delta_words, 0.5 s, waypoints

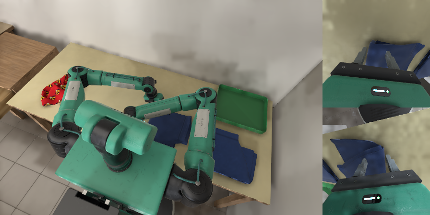R -67 957 425, 27 96 -10, -90 29 32, 58. L 12 957 628, 27 96 -9, 90 -29 -33, 58. Base. Camera 1006, 3 84 55, 100 -4 0

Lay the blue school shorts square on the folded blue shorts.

R right 4 down 30 near 2 tipaway 0 L right 4 down 31 near 2 tipaway 0 B500500500
